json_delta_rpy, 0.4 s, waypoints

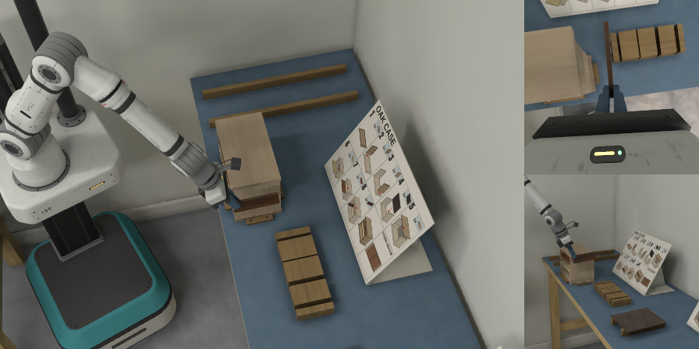R 495 394 194, 21 38 -90, 92 -39 4, 7. Base. Camera 1408 -20 1680, -52 28 -81, 53 85 -4

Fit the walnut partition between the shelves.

{"arm": {"position": {"x": -102.5, "y": -71.1, "z": 38.9}, "rotation": {"roll": 1.3, "pitch": -1.7, "yaw": -1.5}, "grip": 0.00}, "base": {"forward": -0.1, "left": 0.0, "turn_left": 0.0}}
